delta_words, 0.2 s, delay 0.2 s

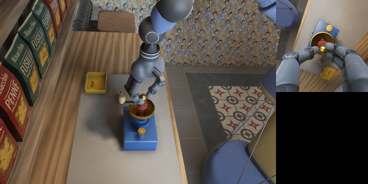R 63 600 560, 0 100 0, -90 0 -44, 17, tips 0 -21 174, 15 19 176, -15 20 176. Camera 843, 5 72 69, 100 -7 0

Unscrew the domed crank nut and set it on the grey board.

R down 3 tipaway 0 close 17t500537479i500474488m500472488
